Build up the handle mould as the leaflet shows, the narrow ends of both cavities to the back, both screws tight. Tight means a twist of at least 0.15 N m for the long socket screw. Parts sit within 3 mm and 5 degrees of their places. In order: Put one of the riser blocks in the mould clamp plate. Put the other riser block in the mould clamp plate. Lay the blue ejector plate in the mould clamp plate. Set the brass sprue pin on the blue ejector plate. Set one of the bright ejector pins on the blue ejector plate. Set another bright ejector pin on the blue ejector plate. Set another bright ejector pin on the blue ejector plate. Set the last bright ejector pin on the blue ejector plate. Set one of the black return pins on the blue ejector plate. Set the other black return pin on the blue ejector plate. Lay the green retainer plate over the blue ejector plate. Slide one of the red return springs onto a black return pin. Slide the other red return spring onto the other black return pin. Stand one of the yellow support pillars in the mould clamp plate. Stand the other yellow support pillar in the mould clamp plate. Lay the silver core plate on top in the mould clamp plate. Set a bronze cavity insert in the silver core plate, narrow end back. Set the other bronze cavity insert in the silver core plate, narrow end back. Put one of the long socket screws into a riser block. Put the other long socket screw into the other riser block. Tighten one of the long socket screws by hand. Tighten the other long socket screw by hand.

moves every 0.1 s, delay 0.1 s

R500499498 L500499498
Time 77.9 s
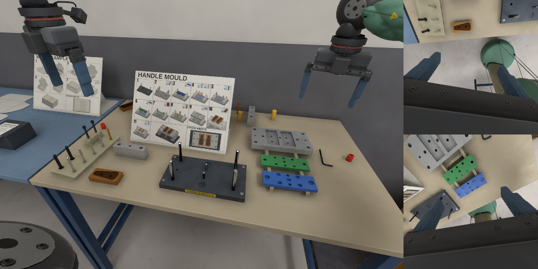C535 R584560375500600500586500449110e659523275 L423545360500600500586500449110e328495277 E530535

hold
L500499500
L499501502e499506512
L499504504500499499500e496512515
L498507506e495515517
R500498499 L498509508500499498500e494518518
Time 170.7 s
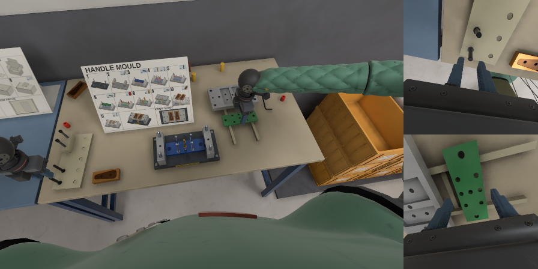C560 R543688385500600501519501402074e650586336 L356678309500600501599500515026e303554215 E491560

L501519499499500499500
L502515499
L501509499500500500500
hold
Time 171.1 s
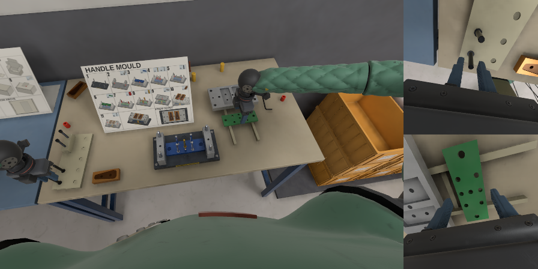C560 R543688385500600500519500402074e650586336 L355685308501600500599499515026e303558218 E491560

hold
hold
L501499499500500500474
hold
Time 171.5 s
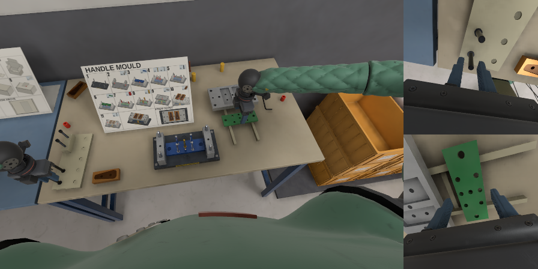C560 R543688385500600501519501402074e650586336 L355686308500600500599500515026e303558219 E491560

hold
hold
hold
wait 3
L501488499
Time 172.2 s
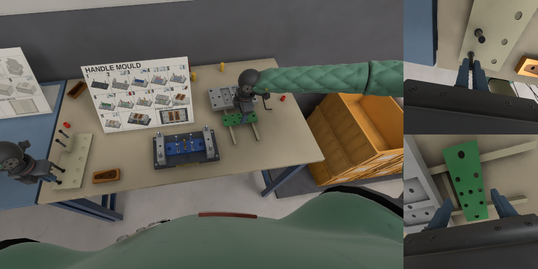C560 R543688385500600500519500402074e650586336 L355686308501600500599499515008e303558219 E491560

L501475499
L503459500
L507448501
L518448503
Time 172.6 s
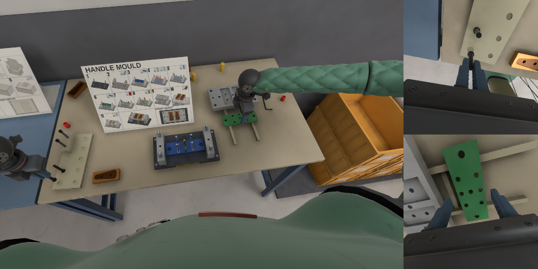C560 R543688385500600500519500402074e651586336 L356674309500600500599500515008e303554215 E491560

L530453508
L543468512
L551482515e497519538
L557492516
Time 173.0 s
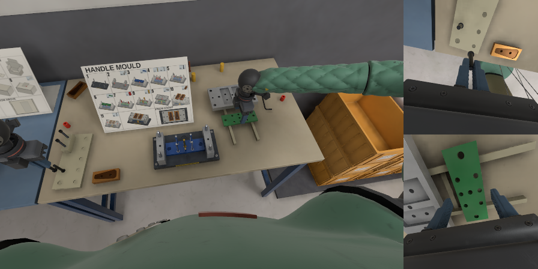C560 R543688385500600501519501402074e650586337 L369658313500600500599500515008e303552215 E491560

L558495517
L559496515
L559496515
L558496514e511527562
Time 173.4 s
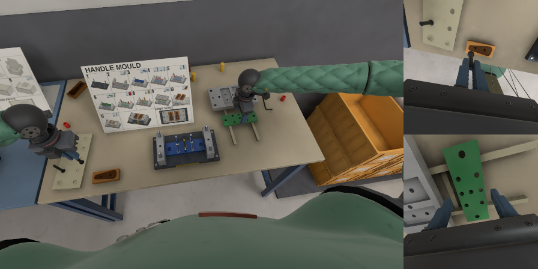C560 R543689385500600500519500402074e650586336 L393656319500600500599500515008e304562234 E491560

L558497514e515526565
L558496516e519527566
L557497515e524528565
L558497515e528528565
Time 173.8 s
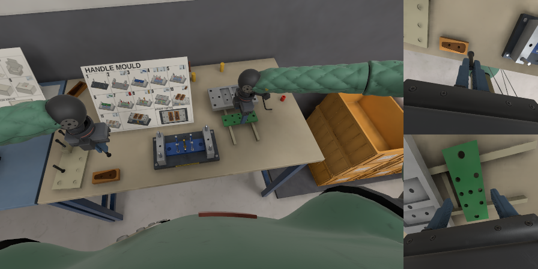C560 R543688384500600500519500402074e650586336 L416655326500600500599500515008e309573259 E491560

L557496515e531525563
L557496515e535524562
L557496515e538522560
L556496515e541521557
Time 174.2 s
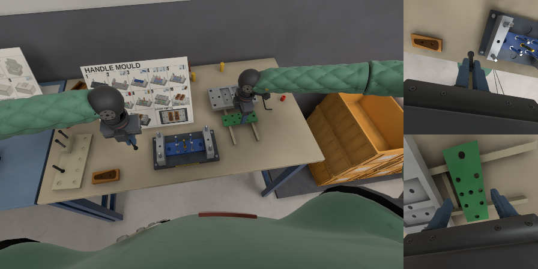C560 R543688384500600500519500402074e650586335 L440654332500600499599500515008e321584285 E491560

L557496515e544518556
L555497515
L555497515
L555497515
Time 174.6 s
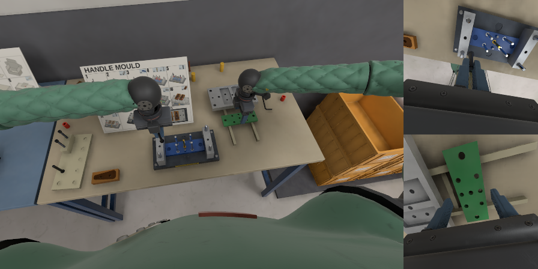C560 R543688384500600500519500402074e650586335 L464653339500600500599500515008e339591307 E491560

L554497514e550512541
L554500514e551511538
L552505513e550512532
L541521510e541518520
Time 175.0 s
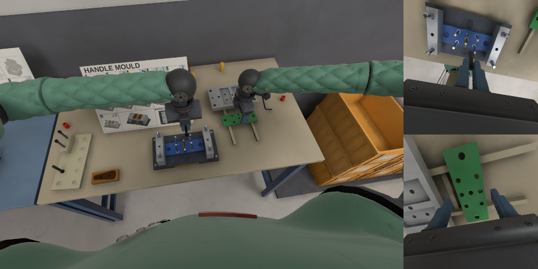C560 R543688384500600500519500402074e649586335 L484653344500600500599500515008e360597325 E491560

L527536506e528522507
L512545502e515523497
L502544500
L497534499
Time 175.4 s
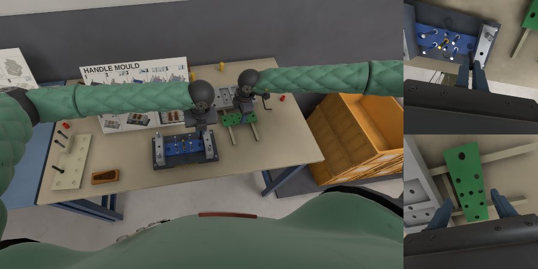C560 R542689384500600500519501402074e649586335 L497669348500600499599500515008e372606329 E491560

L497521499
L499510499
hold
hold
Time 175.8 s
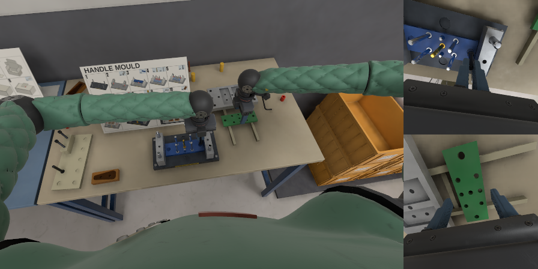C560 R542689384500600500519501402074e649586335 L497678348500600500599500515008e373611327 E491560

hold
hold
hold
L498498498
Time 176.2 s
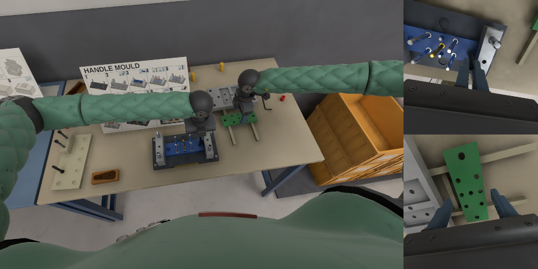C560 R542689384500600500519500402074e649586335 L497678348500600500599500515008e373611326 E491560

L497499498
L497499499
hold
hold
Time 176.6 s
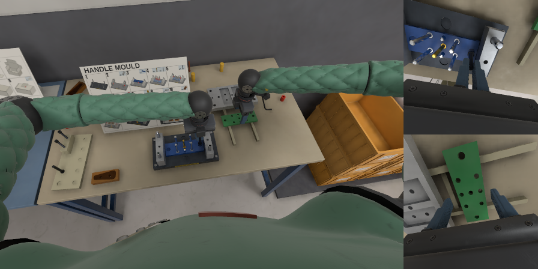C560 R542689384500600500519500402074e649586335 L496678348500600500599500515008e372611326 E491560

L500503499
L500508499
L500509498
L500507498
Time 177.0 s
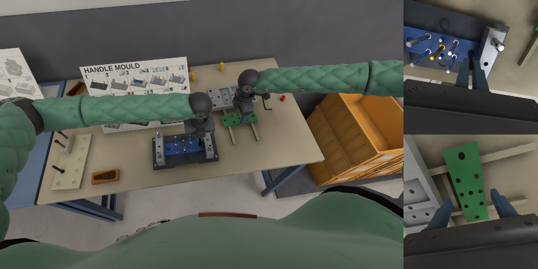C560 R542689384500600500519500402074e649586335 L496680348500600500599500515008e373612326 E491560

L499504499
hold
hold
L499499499500500500515
hold
